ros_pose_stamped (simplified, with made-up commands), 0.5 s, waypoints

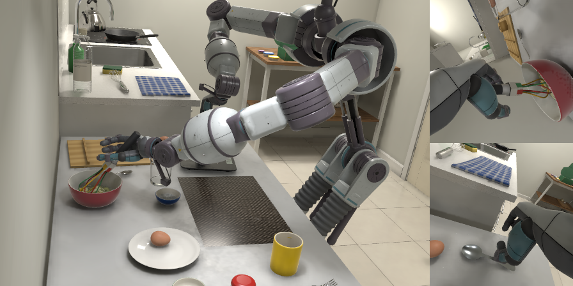R 432 -341 91, 23 -2 -97, -8 -100 1, 18, tips 24 32 133, 25 85 135, 9 54 93. L 843 167 171, 96 -14 -22, 15 99 1, 58, tips 21 -19 153, 29 -97 155, 6 -97 154. Base. Camera 853 1611 808, -23 -90 -37, -97 20 11
right_pose: {position: {x: 0.4322, y: -0.3413, z: 0.0910}, orientation: {x: 0.993, y: -0.040, z: 0.114, w: 0.008}}
right_gripper: {position: 0.0176}
right_thumb: {thumb_x: 0.0239, thumb_y: 0.0316, thumb_z: 0.1330}
right_index: {index_x: 0.0253, index_y: 0.0851, index_z: 0.1351}
right_middle: {middle_x: 0.0086, middle_y: 0.0542, middle_z: 0.0928}
left_pose: {position: {x: 0.8431, y: 0.1674, z: 0.1708}, orientation: {x: 0.063, y: 0.780, z: -0.041, w: 0.621}}
left_gripper: {position: 0.0583}
left_thumb: {thumb_x: 0.0212, thumb_y: -0.0186, thumb_z: 0.1531}
left_index: {index_x: 0.0294, index_y: -0.0974, index_z: 0.1548}
left_middle: {middle_x: 0.0057, middle_y: -0.0974, middle_z: 0.1542}
base: {forward: 0.0000, left: 0.0000, turn_left: 0.000}

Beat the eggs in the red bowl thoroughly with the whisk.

right_pose: {position: {x: 0.4321, y: -0.3414, z: 0.0908}, orientation: {x: 0.992, y: -0.040, z: 0.117, w: 0.010}}
right_gripper: {position: 0.0181}
right_thumb: {thumb_x: 0.0239, thumb_y: 0.0310, thumb_z: 0.1332}
right_index: {index_x: 0.0249, index_y: 0.0851, index_z: 0.1350}
right_middle: {middle_x: 0.0086, middle_y: 0.0542, middle_z: 0.0929}
left_pose: {position: {x: 0.8407, y: 0.1677, z: 0.1660}, orientation: {x: 0.065, y: 0.797, z: -0.035, w: 0.599}}
left_gripper: {position: 0.0580}
left_thumb: {thumb_x: 0.0204, thumb_y: -0.0176, thumb_z: 0.1532}
left_index: {index_x: 0.0302, index_y: -0.0981, index_z: 0.1548}
left_middle: {middle_x: 0.0057, middle_y: -0.0972, middle_z: 0.1549}
base: {forward: 0.0000, left: -0.0001, turn_left: 0.000}
